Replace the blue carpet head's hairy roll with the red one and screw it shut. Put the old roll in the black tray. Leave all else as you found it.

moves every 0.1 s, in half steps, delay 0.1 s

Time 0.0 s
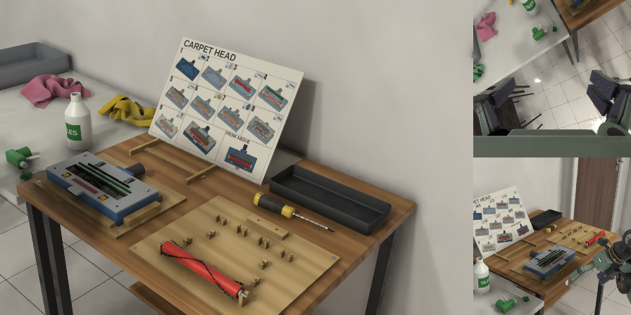C530 R311618499534580549539535415120e250645440

hold
R500494500
R500480500e500480500
R500464500e500464500
R500456500e500456500
R500456500e500456500
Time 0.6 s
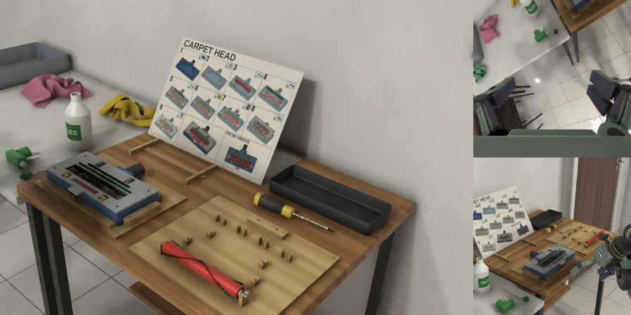C530 R311612499534580549539535415120e250638441

R500460500e500460500
R500474500e500474500
R500490500
hold
hold
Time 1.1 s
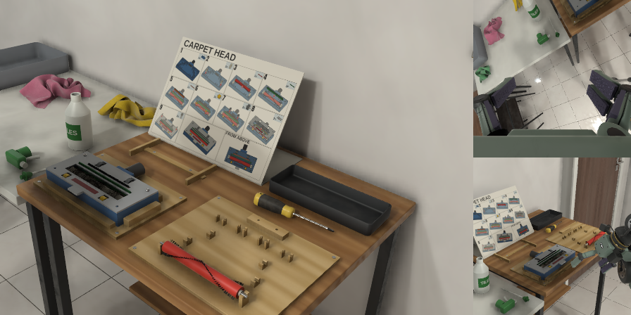C530 R311606499534580549539535415120e250632441

hold
hold
R517504511500496498460e500486482
R538508522501490494460e502472471
R559512534500484490460e500470502
R575514542499478486460e498468527
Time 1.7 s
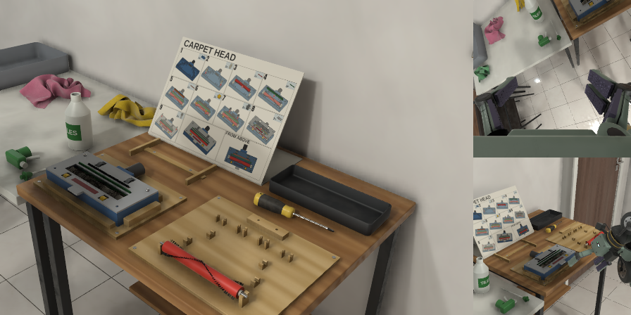C530 R316607502534580550544534417112e250629438

R590518553500476484460e503452538
R599518558500472484460e501438541
R603520559500472482460e506426546
R602520559502472481465
R604520561502472481500
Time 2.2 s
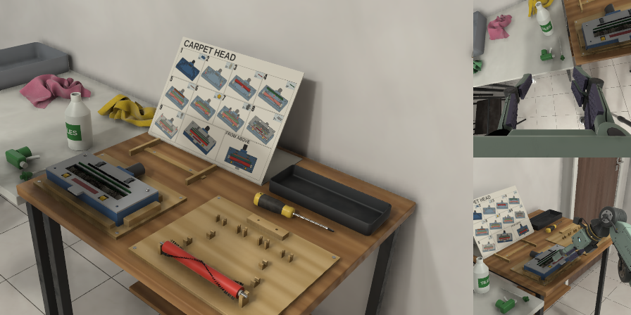C530 R343612518531575558569524432063e252609450

R603520559502472481500
R601520557500472482500e549400579
R603520559499472480500e559434624
R602518559501472479500e569476661
R597518556502474481500e581506668
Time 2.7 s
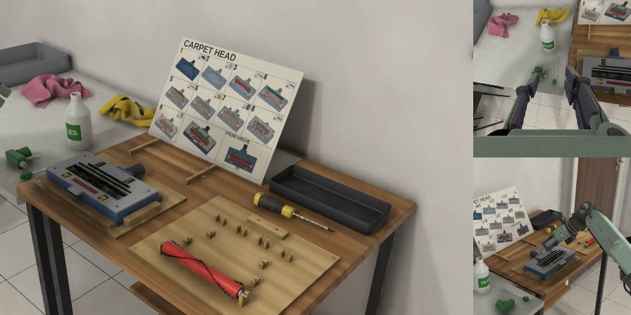C530 R370618534527571565587510453046e266588479

R589514550502476483500e586514647
R580514544501478487500e585518622
R558510532502484489500e567524589
R538506522502490491500e546528559
R517502511501494496500e524522534
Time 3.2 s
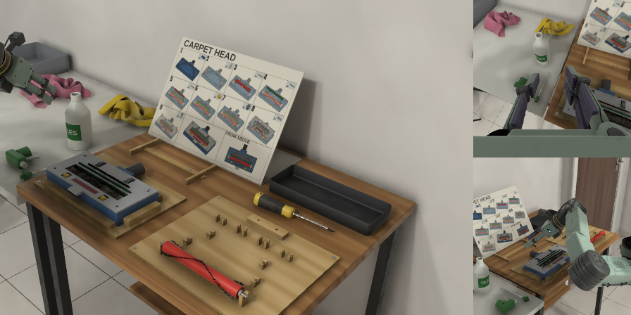C530 R388621544523568569595500468046e285593507

R507500503e511510514
Re502500502
hold
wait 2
B500499499
B499494494
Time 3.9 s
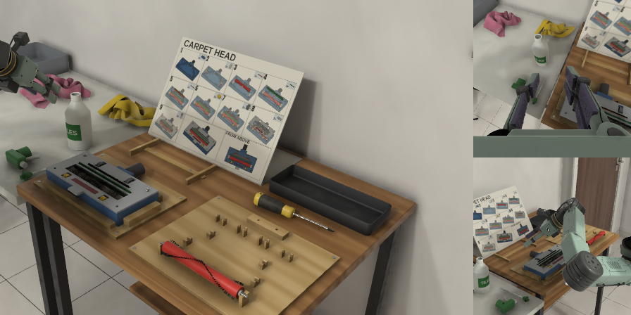C530 R389621545523568570595500469046e286594509

B498488488
B497481481
R502500500 B495476475
B494471471
B493467466
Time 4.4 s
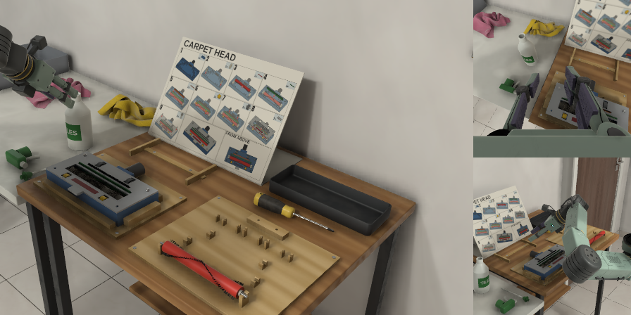C530 R404621538527568568593500464046e299594507

B493462462
B493461460
B492459459
B491459458
B491459458
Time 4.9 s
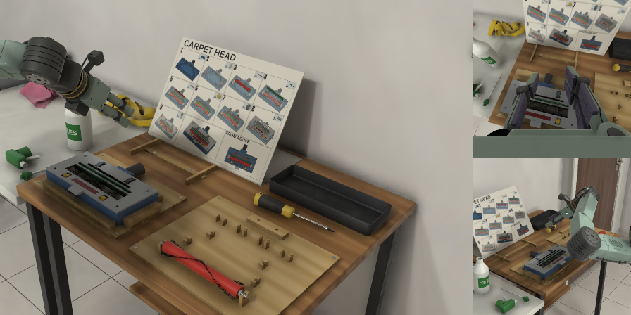C530 R441621514536568564587500451046e333594498

B492460459
B493462462
B493466465
B494471470
B496476475
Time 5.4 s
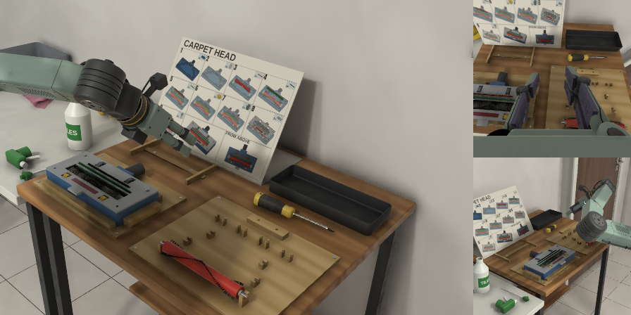C530 R476621484545568558579500439046e367594484

B497481480
B498487487
B499493493
hold
hold
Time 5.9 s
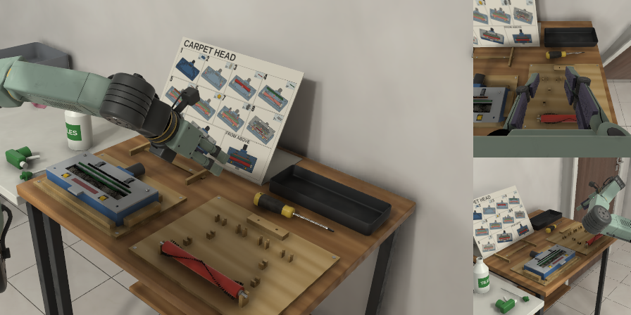C530 R489621469548568555575500434046e381594477

hold
hold
hold
R503504505496494499500
R509506512489486498500
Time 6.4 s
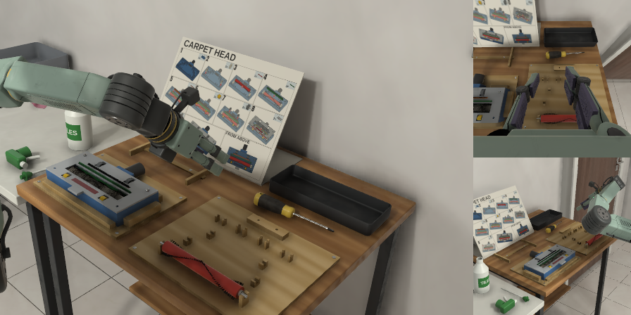C530 R489622470548568555576499435046e381594477

R517510519485478499500
R520516524481470498500
R525520529474462496500
R528522535470454494500
R534524542464448496500
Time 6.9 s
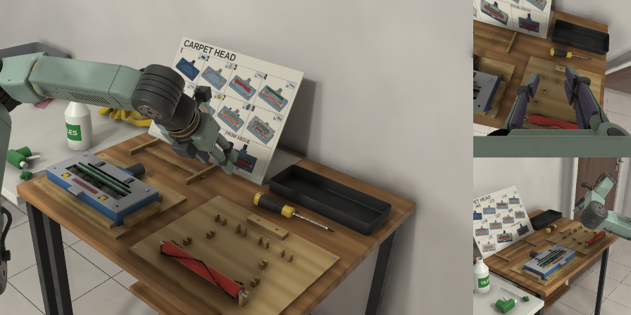C530 R495625476536577553590487458046e389592478

R537526545460444495500
R540530548458438495500
R541530546460438495500
R541528546461440492500
R542528548459438493500
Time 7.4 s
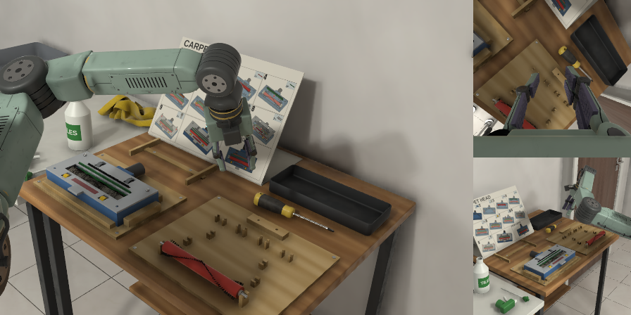C530 R505633488515593534596478517046e407594481

R542528548460440495500
R541528544462442494500
R538526541466446493500
R533524538470452494500
R530522532474460496500
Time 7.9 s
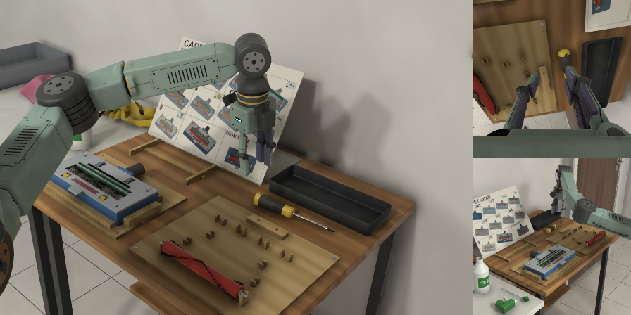C530 R515640500509600505571491569046e423602481

R527524527478468495500
R526536525487480497500
R528550522493488497500
R524550517
R519538512
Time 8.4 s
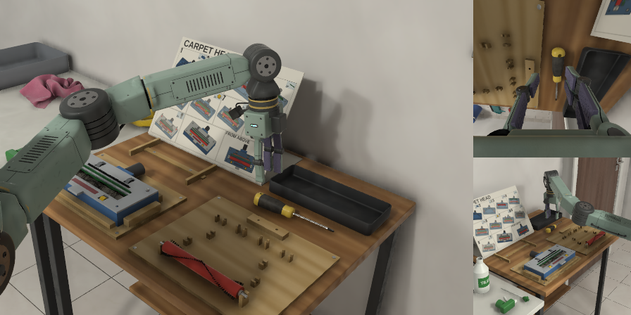C530 R523650507511599492554501584046e433609480

R510520506
hold
hold
hold
hold
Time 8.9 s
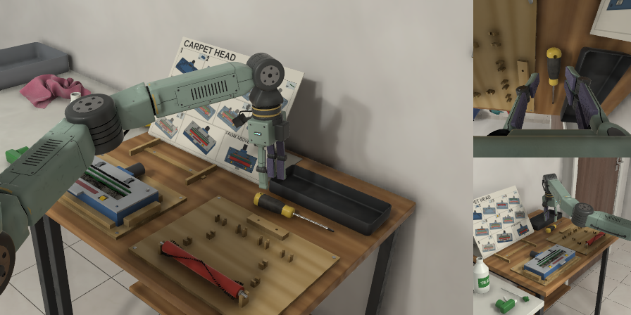C530 R524654508512599492554500584046e435611480

R502518502
R505538503
R505550503500498500500
R504548501
R504544499e499530504
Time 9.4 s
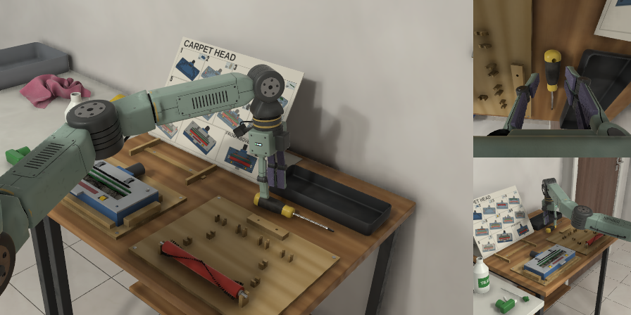C530 R525662509512599492554500584046e435614481

R503538497
R503530497
R502522498
R502510498
R502504500
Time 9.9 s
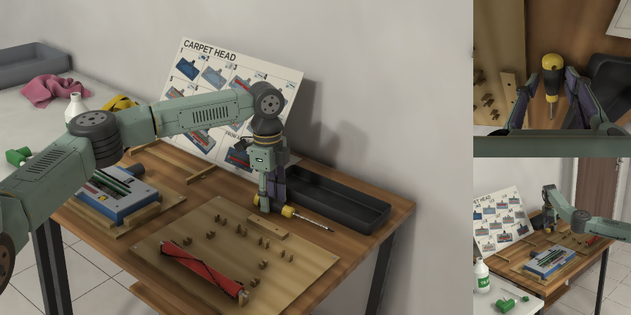C530 R526670508512599493554500584046e435620481

hold
R500500500
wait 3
R498500500
hold
hold
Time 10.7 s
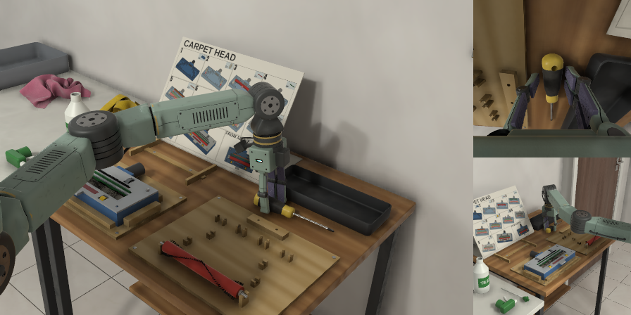C530 R526670508512599493554500584046e435620481

hold
R500500500500500500460
R500500500500500500460
R500500500500500500460
R500500500500500500460
R500500500500500500464
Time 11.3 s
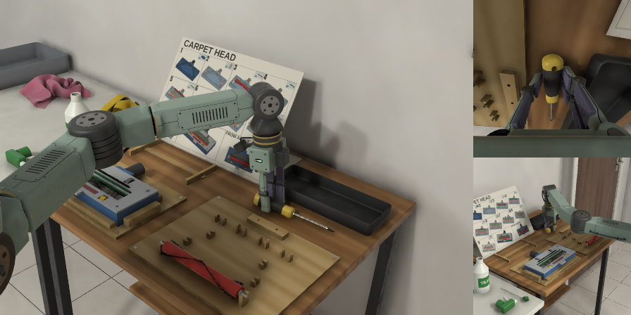C530 R526670508512599493554500584033e435620481

hold
hold
hold
R500488500
R500468500
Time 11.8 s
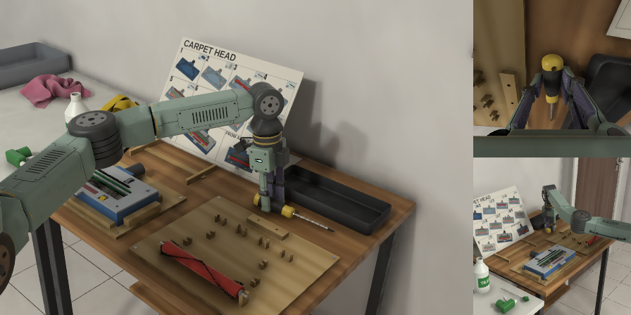C530 R526670508512599493554500584033e435620481

R502446500
R502432500
R500432500
R500446500
R500468500
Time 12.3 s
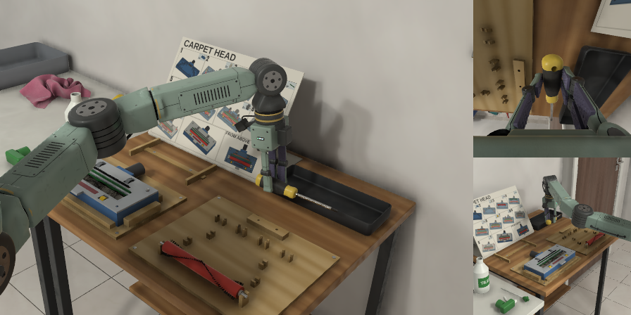C530 R526654508512599493554500584032e437612480

hold
hold
hold
hold
R493494497504506501500
R488488494509514502500
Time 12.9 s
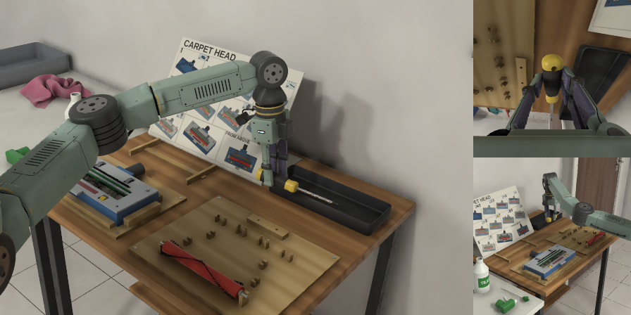C530 R526653508512599493554500584032e437611479

R481480490513522505500
R477474487516528507500
R469468482521536510500
R465462479525544511500
R460456476531550511500
